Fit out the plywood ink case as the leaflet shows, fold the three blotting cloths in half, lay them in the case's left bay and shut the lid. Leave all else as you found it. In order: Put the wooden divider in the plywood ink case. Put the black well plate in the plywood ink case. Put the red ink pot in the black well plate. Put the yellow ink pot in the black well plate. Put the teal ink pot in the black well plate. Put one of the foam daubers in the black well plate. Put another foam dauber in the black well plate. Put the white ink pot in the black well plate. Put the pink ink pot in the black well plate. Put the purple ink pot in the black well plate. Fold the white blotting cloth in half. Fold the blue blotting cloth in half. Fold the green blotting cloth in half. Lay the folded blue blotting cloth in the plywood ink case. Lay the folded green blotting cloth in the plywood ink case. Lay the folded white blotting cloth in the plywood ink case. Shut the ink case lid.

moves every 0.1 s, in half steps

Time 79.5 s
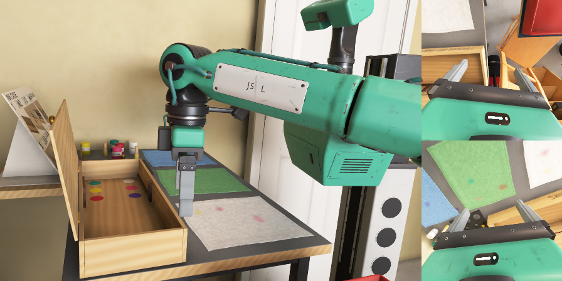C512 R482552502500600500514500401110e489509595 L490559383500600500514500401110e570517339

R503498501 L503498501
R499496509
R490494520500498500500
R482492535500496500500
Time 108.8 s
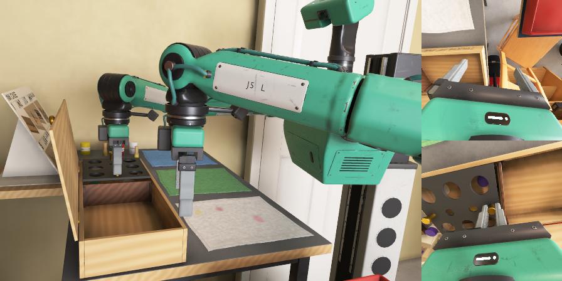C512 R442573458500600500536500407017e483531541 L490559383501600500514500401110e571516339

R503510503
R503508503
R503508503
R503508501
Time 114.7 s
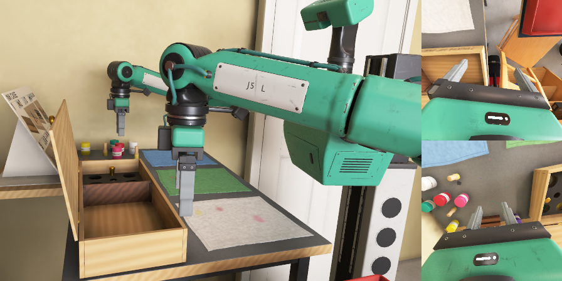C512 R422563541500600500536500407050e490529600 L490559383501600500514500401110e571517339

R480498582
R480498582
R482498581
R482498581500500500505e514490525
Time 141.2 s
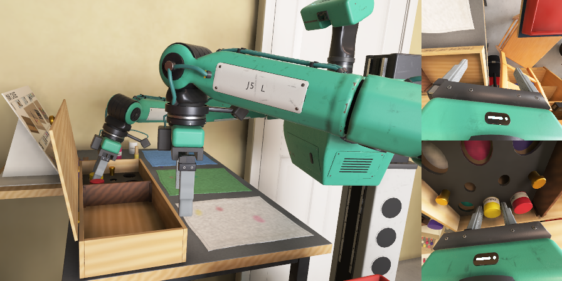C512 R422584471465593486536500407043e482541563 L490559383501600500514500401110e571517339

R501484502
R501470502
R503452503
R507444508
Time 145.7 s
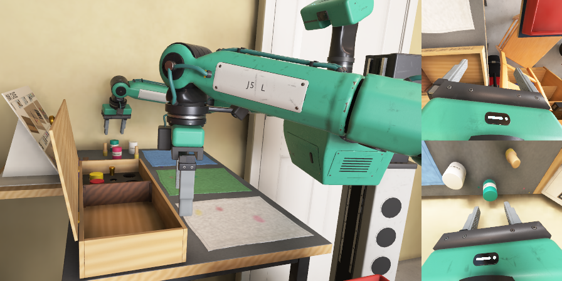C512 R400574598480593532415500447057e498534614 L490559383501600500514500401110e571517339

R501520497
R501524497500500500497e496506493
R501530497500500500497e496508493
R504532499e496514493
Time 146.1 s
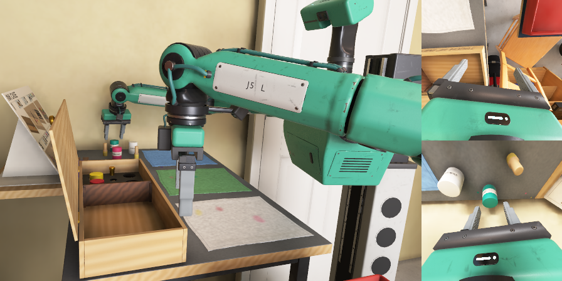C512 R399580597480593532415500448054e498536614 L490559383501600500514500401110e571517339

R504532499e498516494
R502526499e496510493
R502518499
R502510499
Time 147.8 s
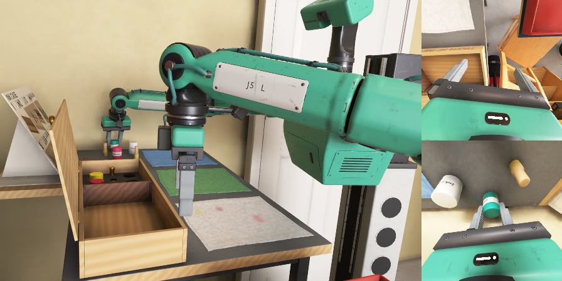C512 R400586597481593532415500447035e498538613 L490559383501600500514500401110e571517339

R502470499
R503452497
R506440494
R509436482500496500500
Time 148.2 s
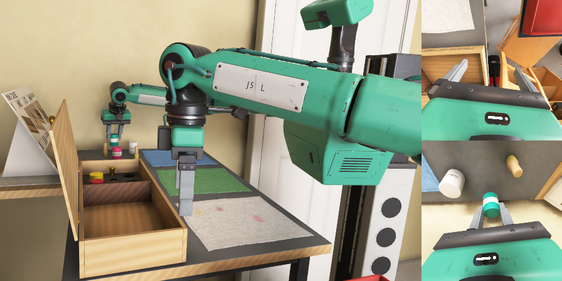C512 R400578596480593532415500448035e498535613 L490559383501600500514500401110e571517339

R513440468500490500500
R518446452500486500500
R523456440500484500500e497480497
R522466432500480500500e493486492
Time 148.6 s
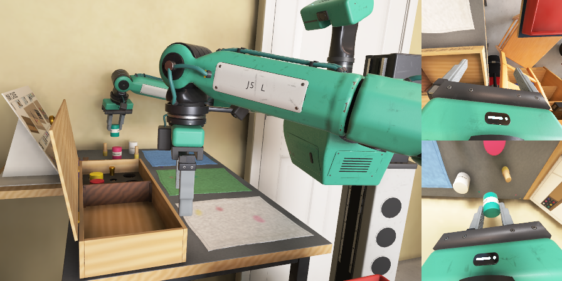C512 R403567587477593530420500440035e497531614 L490559383501600500514500401110e571517339

R519474429500476500500e492494488
R516486426500472500500e488500483
R513494422500468500500e488502481
R512498420499466498500e486506477
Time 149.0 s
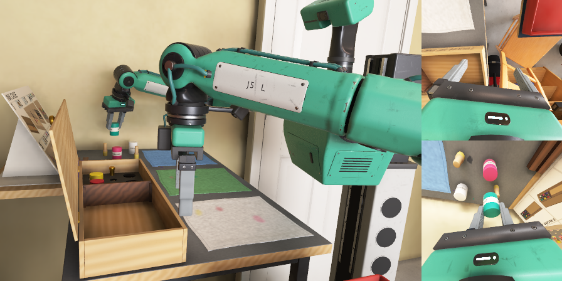C512 R406563571472592526434500425035e496531612 L490559383501600500514500401110e571517339

R512498420497466499500e486506477
R511498419498468501500e486504475
R511498419500468500500e484504471
R511496419500468500500e484498471
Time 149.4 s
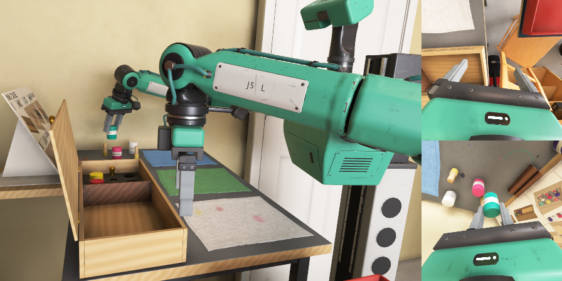C512 R409563554467593518454501411035e493531607 L490559383501600500514500401110e571517339

R511498419498466501500
R512498420498466501500
R514498420500468500500
R512498420500468500500
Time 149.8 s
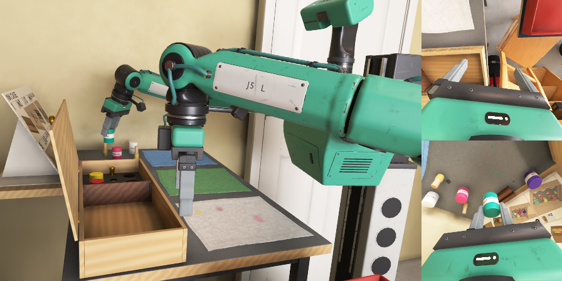C512 R411563536464593509476500403035e490532601 L490559383501600500514500401110e571517339

R511498419500468500500
R512496420500468500500
R514496420498466501500e486500463
R514498420498466501500e485494461
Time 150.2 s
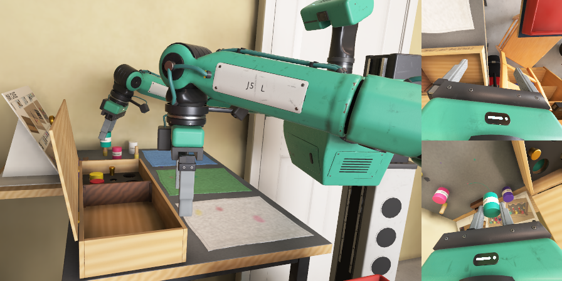C512 R413563519463593500500500400035e487532593 L490559383501600500514500401110e571517339

R514498420500468500500
R514498420500468500500
R514496420498468501500
R512502420498470501500
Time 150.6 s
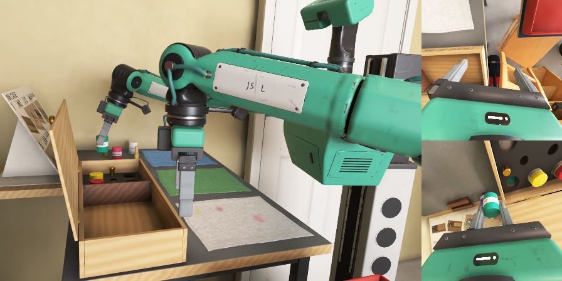C512 R416563501464593491524500403035e484532584 L490559382501600500514500401110e571517339

R509508424500474500500
R504522434500484500500
R498534448
R499544471
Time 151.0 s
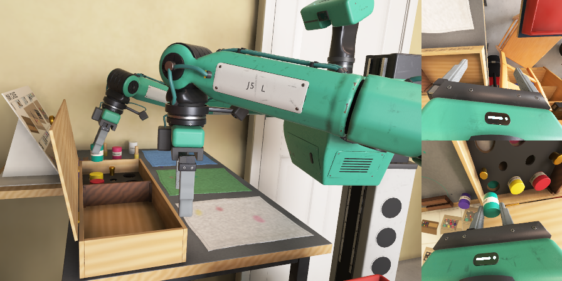C512 R417568487465593487536500407035e482534574 L490559382501600500514500401110e571517339

R501544489e501520489
R500536500e501514497
R501526504
R503512503
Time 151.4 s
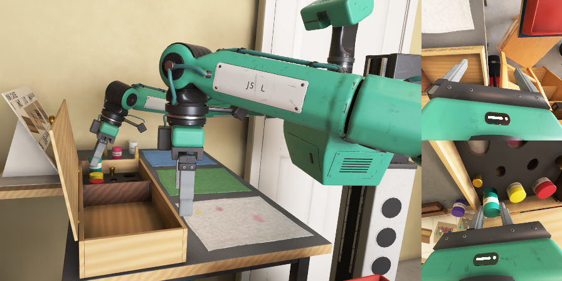C512 R416576485465593487536500407035e483537573 L490559383501600500514500401110e571517339

R503502501
hold
hold
R503498503
R503502503
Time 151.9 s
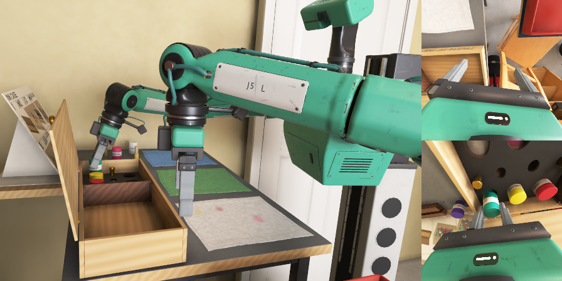C512 R416577485465593487535500407035e483538573 L490559383501600500514500401110e571517339

R503506503
R503510501
R503510501
R503510501
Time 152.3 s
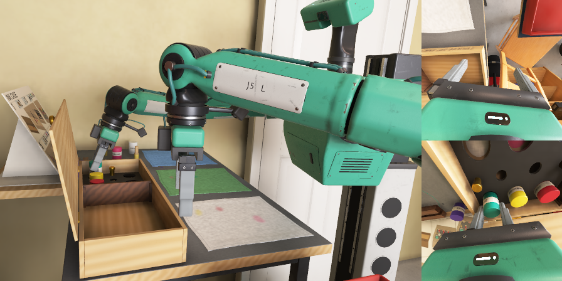C512 R417579485465593487535500406035e483539573 L490559383501600500514500401110e571517339

R503508503
R501510504
R501510504
R503510501
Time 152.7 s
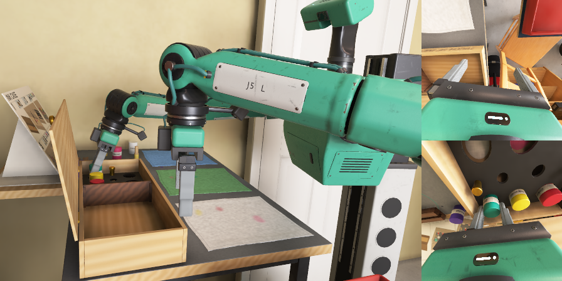C512 R416582485465593487535500407035e483540573 L490559383501600500514500401110e571517339

R503508501
R503508501
R501508504
R501508504
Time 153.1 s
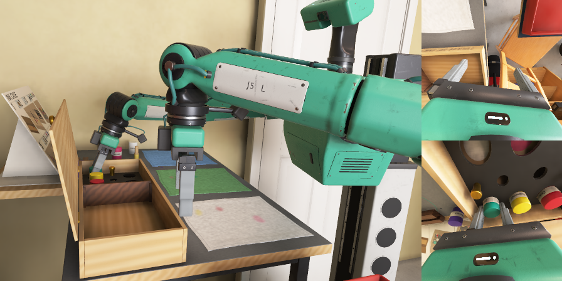C512 R417583485465593486536500407035e483542573 L490559383501600500514500401110e571517339

hold
R503498501
hold
hold
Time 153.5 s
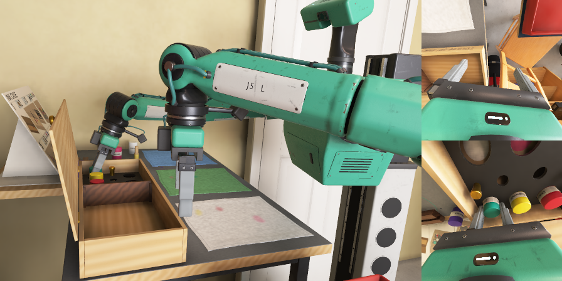C512 R417583485465593487535500406035e483542573 L490559383501600500514500401110e570517339

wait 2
R501498504
R501498504500500500510
R501498504500500500506
hold
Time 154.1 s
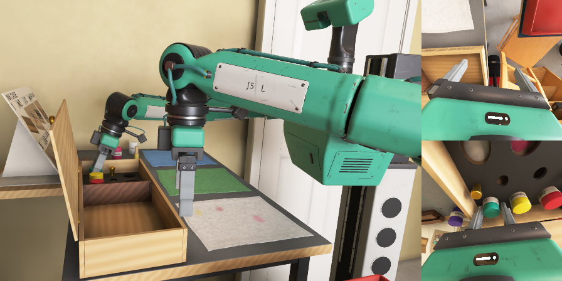C512 R417583485465593487536500407041e483542573 L490559382501600500514500401110e571517339

hold
hold
R503498501
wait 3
R503484501
R503470501
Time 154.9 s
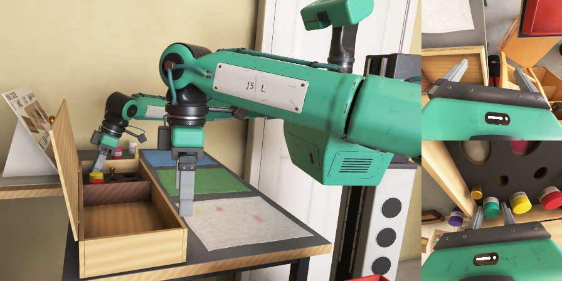C512 R417583485465593487535500406041e483541573 L490559383501600500514500401110e571517339

R501452504
R502442508
R503440522
R502444537
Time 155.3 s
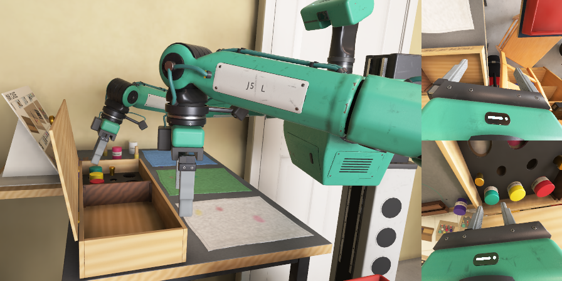C512 R417572487465593487536500407041e483537574 L490559382501600500514500401110e571517339

R499454557
R496468566501500497497e507482542
R491482576502500493500
R485492578503500491500
